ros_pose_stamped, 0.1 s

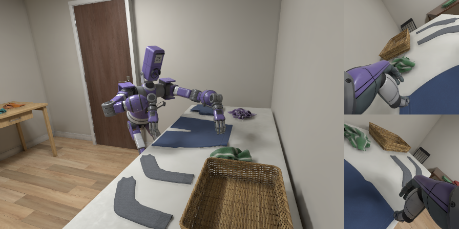R 550 -167 879, 0 0 -100, 89 -45 0, 41, tips 15 19 124, 21 75 125, 4 75 126, -12 76 122. L 774 164 878, 7 -5 -100, -89 46 -9, 41, tips 15 -19 124, 21 -75 125, 4 -75 125, -12 -76 122. Base. Camera 1723 -689 1393, -84 46 -30, 50 87 -5
right_pose: {position: {x: 0.5502, y: -0.1674, z: 0.8794}, orientation: {x: 0.851, y: 0.525, z: -0.001, w: 0.002}}
right_gripper: {position: 0.0412}
right_thumb: {thumb_x: 0.0151, thumb_y: 0.0187, thumb_z: 0.1241}
right_index: {index_x: 0.0210, index_y: 0.0749, index_z: 0.1253}
right_middle: {middle_x: 0.0041, middle_y: 0.0749, middle_z: 0.1256}
right_ring: {ring_x: -0.0124, ring_y: 0.0761, ring_z: 0.1217}
left_pose: {position: {x: 0.7741, y: 0.1644, z: 0.8784}, orientation: {x: -0.519, y: 0.853, z: -0.039, w: 0.019}}
left_gripper: {position: 0.0414}
left_thumb: {thumb_x: 0.0145, thumb_y: -0.0189, thumb_z: 0.1239}
left_index: {index_x: 0.0209, index_y: -0.0754, index_z: 0.1251}
left_middle: {middle_x: 0.0041, middle_y: -0.0753, middle_z: 0.1251}
left_ring: {ring_x: -0.0124, ring_y: -0.0760, ring_z: 0.1217}
base: {forward: 0.0000, left: 0.0000, turn_left: 0.000}

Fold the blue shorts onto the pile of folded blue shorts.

right_pose: {position: {x: 0.5502, y: -0.1673, z: 0.8564}, orientation: {x: 0.858, y: 0.513, z: -0.001, w: 0.003}}
right_thumb: {thumb_x: 0.0154, thumb_y: 0.0187, thumb_z: 0.1244}
right_index: {index_x: 0.0209, index_y: 0.0749, index_z: 0.1258}
right_middle: {middle_x: 0.0041, middle_y: 0.0748, middle_z: 0.1257}
right_ring: {ring_x: -0.0124, ring_y: 0.0759, ring_z: 0.1217}
left_pose: {position: {x: 0.7773, y: 0.1642, z: 0.8565}, orientation: {x: -0.515, y: 0.856, z: -0.038, w: 0.021}}
left_gripper: {position: 0.0418}
left_thumb: {thumb_x: 0.0147, thumb_y: -0.0187, thumb_z: 0.1239}
left_index: {index_x: 0.0209, index_y: -0.0756, index_z: 0.1251}
left_middle: {middle_x: 0.0041, middle_y: -0.0754, middle_z: 0.1251}
left_ring: {ring_x: -0.0124, ring_y: -0.0758, ring_z: 0.1216}
base: {forward: 0.0001, left: -0.0002, turn_left: 0.000}
